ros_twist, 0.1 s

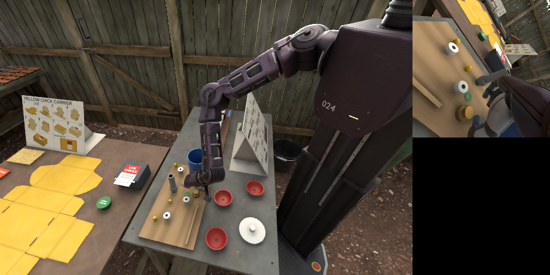R 421 -267 71, -21 -17 -96, 68 -73 -2, 22, tips 13 15 91, 13 64 91, 6 37 62, -8 34 56, -18 33 50. Base. Camera 603 169 758, -38 -66 -65, -86 52 -3

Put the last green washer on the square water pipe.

twist: {linear: {x: 0.034, y: -0.037, z: -0.023}, angular: {x: 0.16, y: -0.33, z: -0.91}}
gripper: {position: 0.023}
thumb: {thumb_x: 0.000, thumb_y: 0.000, thumb_z: 0.000}
index: {index_x: -0.005, index_y: 0.011, index_z: 0.003}
middle: {middle_x: 0.000, middle_y: 0.000, middle_z: 0.000}
ring: {ring_x: 0.000, ring_y: -0.010, ring_z: -0.002}
little: {little_x: 0.000, little_y: 0.000, little_z: 0.000}
cmd_vel: {linear: {x: 0.000, y: 0.000}, angular: {z: 0.00}}
